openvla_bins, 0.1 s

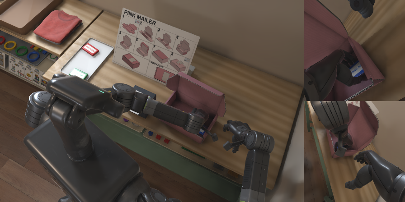R 324 160 1145, -1 54 84, -20 -83 52, 83, tips 15 -2 124, 21 95 125, 4 96 125, -12 97 122, -28 97 106. L 214 115 1310, -13 45 88, -60 67 -43, 49, tips 15 -12 124, 21 -76 125, 4 -75 126, -12 -70 121, -27 -71 109. Base. Camera 1924, 1 -54 -84

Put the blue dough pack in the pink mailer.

128 128 128 128 128 128 219 128 128 128 128 128 128 128 128 128 128 128 128 128 128 128 128 125 123 128 128 128 135 128 129 128 128 128 128 129 127 128 128 126 128 128 127 128 128 128 128
